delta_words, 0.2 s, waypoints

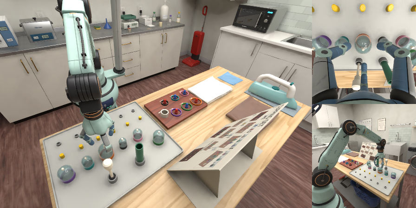R -184 486 339, 0 100 1, 99 0 12, 70, tips 0 -43 146, 37 22 146, -37 22 146. Base. Camera 588, 2 65 76, 100 -4 0

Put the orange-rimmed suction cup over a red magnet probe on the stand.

R left 1 down 3 near 1 tipaway 0t500500500i500500500m500500500 B500500500
